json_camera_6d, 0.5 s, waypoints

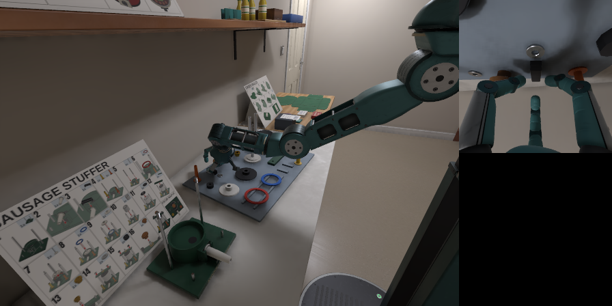R -84 53 994, -46 50 73, -86 -5 -51, 39, tips 0 -28 152, 24 14 152, -24 14 152. Base. Camera 1414, -5 -88 -47
{"arm": {"position": [-0.084, 0.053, 0.994], "rotation": [0.217, 0.865, -0.451, -0.861, -0.048, -0.507], "gripper": 0.039, "thumb": [0.000, -0.028, 0.152], "index": [0.024, 0.014, 0.152], "middle": [-0.024, 0.014, 0.152]}, "base": [0.000, 0.000, 0.000]}

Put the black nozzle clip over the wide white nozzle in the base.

{"arm": {"position": [-0.083, 0.066, 1.000], "rotation": [0.219, 0.863, -0.455, -0.861, -0.048, -0.506], "gripper": 0.039, "thumb": [0.000, -0.027, 0.152], "index": [0.025, 0.015, 0.153], "middle": [-0.025, 0.014, 0.153]}, "base": [0.000, 0.000, -0.001]}
